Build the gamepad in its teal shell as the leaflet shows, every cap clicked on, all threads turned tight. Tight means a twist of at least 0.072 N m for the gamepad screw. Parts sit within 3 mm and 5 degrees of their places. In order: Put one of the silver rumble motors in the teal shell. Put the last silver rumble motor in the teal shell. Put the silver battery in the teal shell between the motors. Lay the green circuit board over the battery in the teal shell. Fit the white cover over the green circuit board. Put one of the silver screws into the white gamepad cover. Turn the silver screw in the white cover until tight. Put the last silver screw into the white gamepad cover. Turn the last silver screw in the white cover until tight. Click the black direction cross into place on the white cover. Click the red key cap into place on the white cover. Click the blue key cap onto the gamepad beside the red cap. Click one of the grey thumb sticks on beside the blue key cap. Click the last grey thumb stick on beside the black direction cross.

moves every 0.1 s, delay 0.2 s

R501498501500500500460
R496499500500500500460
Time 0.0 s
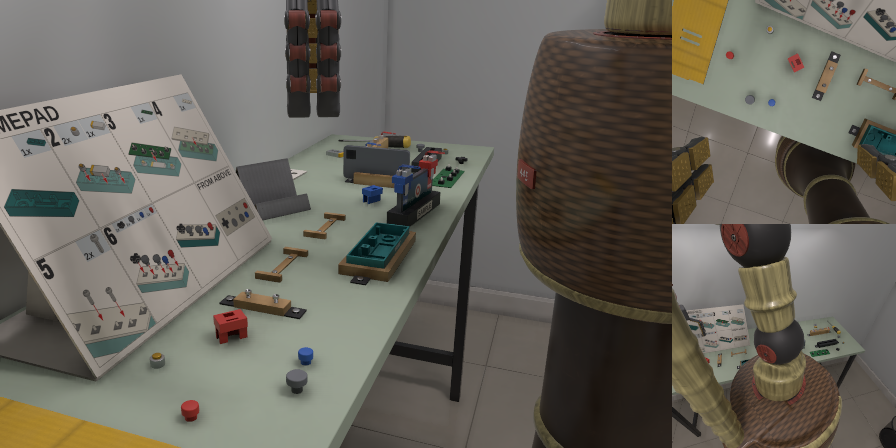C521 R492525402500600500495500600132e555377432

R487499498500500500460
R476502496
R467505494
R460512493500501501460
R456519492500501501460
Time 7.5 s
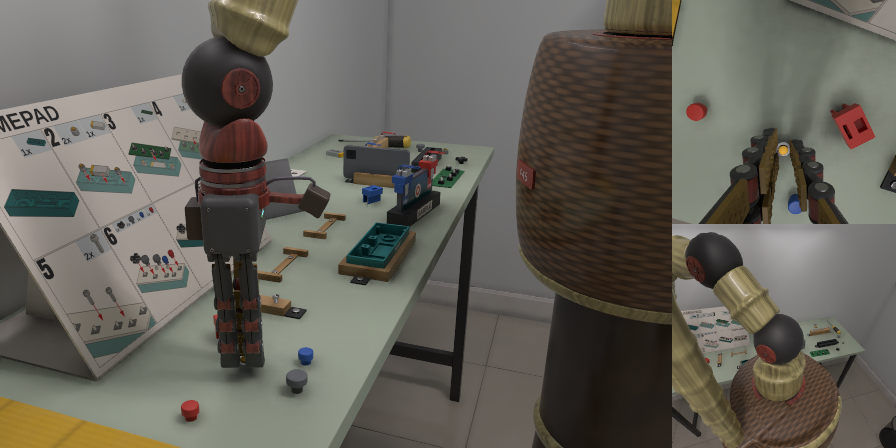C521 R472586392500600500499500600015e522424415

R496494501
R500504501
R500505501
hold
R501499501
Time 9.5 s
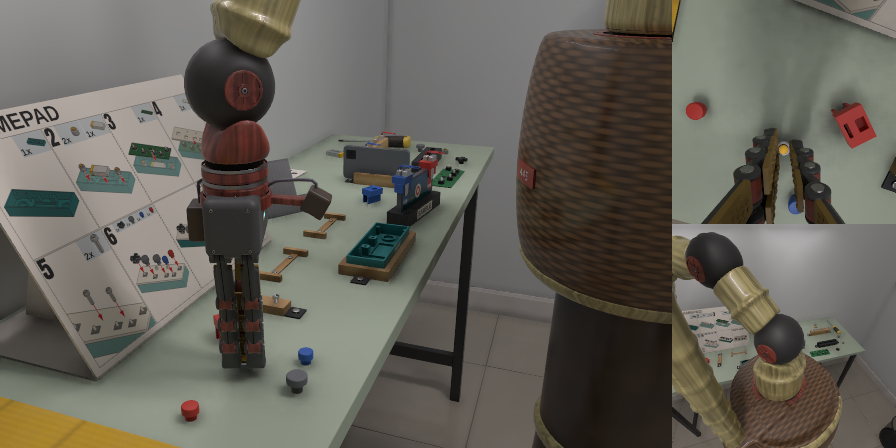C521 R473588392499600500499500600011e521428414

hold
R501503501500500500504
hold
hold
R501503502499500500504
R502503502499500500507
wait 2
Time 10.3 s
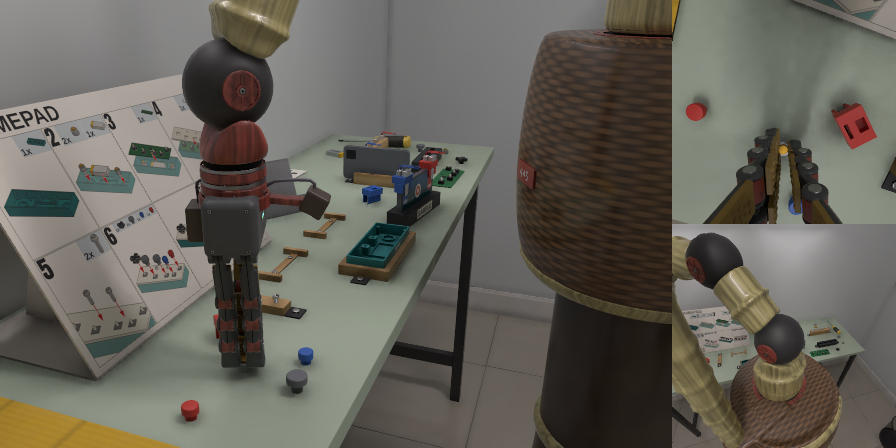C521 R473588392500600499499501600007e520428415

hold
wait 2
R502493501
R502482503
R506471511500502500500
R512466523500504500500
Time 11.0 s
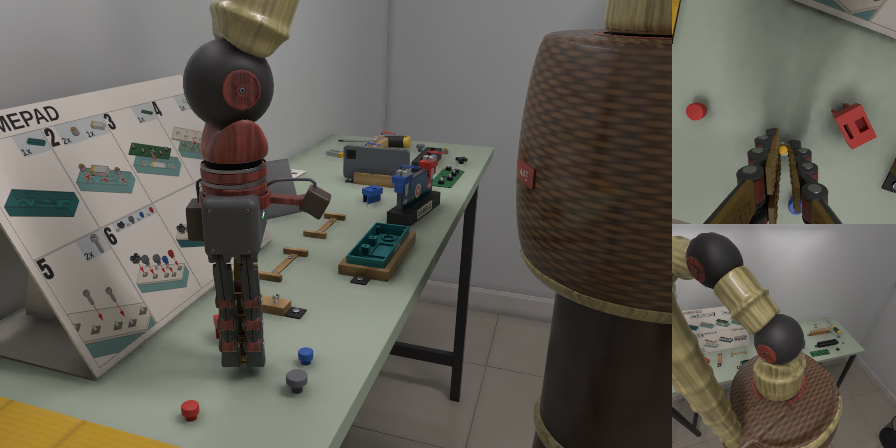C521 R473587392500600500499500600007e521425415

R520470538500505500500
R526477549501506499500
R529484556501507499500
R528488557501507499500
R529492557501506499500
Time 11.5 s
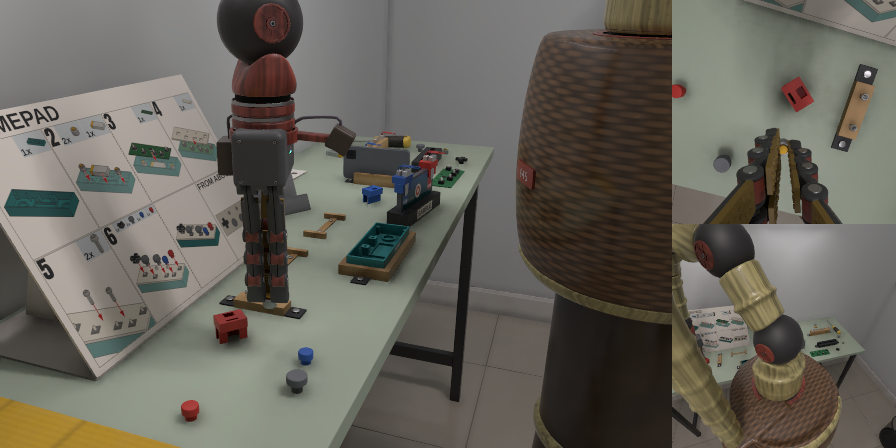C521 R482573409499600500507501600007e528409428

R530494558501506500500
R530496558501507500500
R530498558501507500500
R530499558501507499500
R529499558500506499500
